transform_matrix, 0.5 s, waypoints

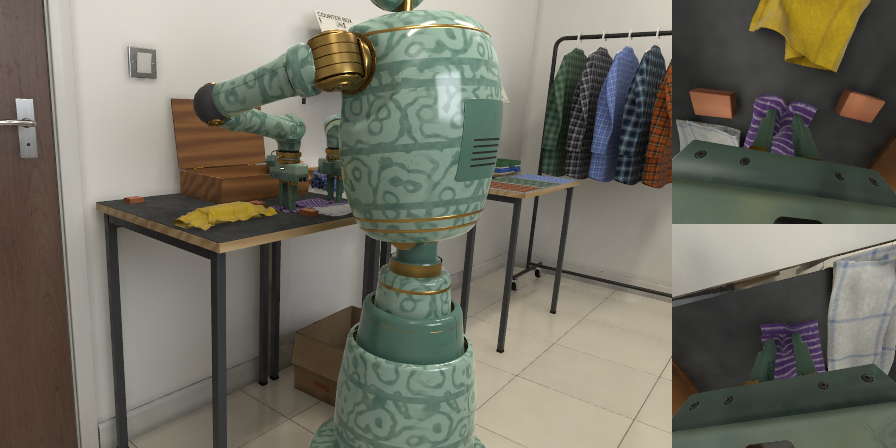R 406 -157 815, 0 0 -100, -100 0 0, 24. L 406 42 814, 0 0 -100, 100 0 0, 23. Base. Camera -647 1052 1094, 64 -74 -22, -75 -66 4
right matrix: 0.003 -1.000 -0.001 0.406 -1.000 -0.003 0.001 -0.157 -0.001 0.001 -1.000 0.815; gripper: 0.024
left matrix: 0.004 1.000 0.003 0.406 1.000 -0.004 -0.004 0.042 -0.004 0.003 -1.000 0.814; gripper: 0.023
base: 0.000 0.000 0.000

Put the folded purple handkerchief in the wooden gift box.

right matrix: 0.003 -1.000 -0.004 0.405 -1.000 -0.003 0.001 -0.157 -0.001 0.004 -1.000 0.813; gripper: 0.018
left matrix: 0.004 1.000 0.001 0.406 1.000 -0.004 -0.005 0.043 -0.005 0.001 -1.000 0.812; gripper: 0.018
